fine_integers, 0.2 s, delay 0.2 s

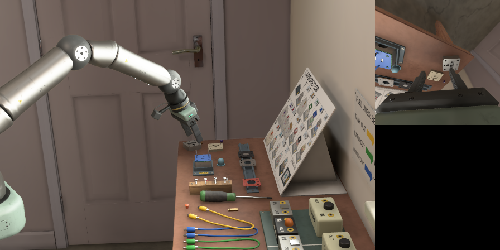R 789 78 65, 37 -1 -93, 7 100 2, 60. Base. Camera -308 -1557 845, 51 78 -35, 82 -56 -5
78886,7782,6459,1033,27580,55,5980,0,0,0

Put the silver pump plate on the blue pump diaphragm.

80576,11918,4749,2145,29192,-174,5980,5,3,0
